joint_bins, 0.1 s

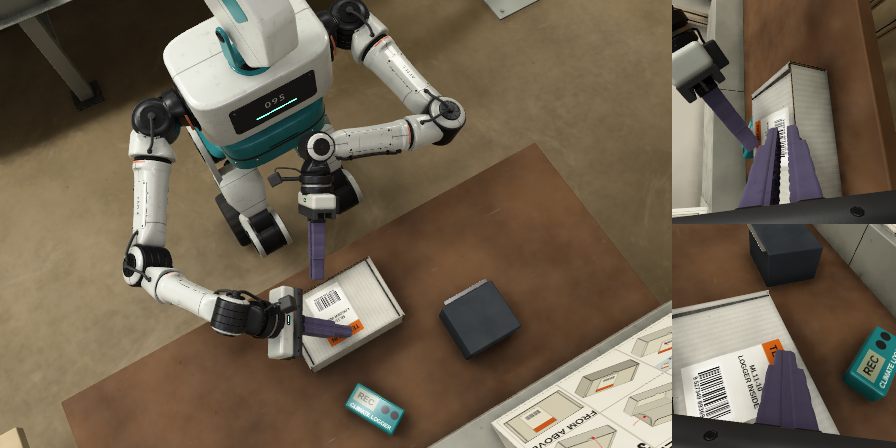R joints 73 34 -42 79 -94 80 -25, 631 -119 82, 37 64 -67, 87 -49 1, 0. L joints 80 14 -72 119 -149 83 -5, 500 -105 91, 75 -47 -46, -55 -6 -83, 9. Torso joints 199. Base. Camera 863 -195 1330, -33 13 -93, 50 86 -5

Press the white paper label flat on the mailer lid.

128 128 128 128 128 128 128 0 124 128 131 128 132 129 134 19 128 128 128 128
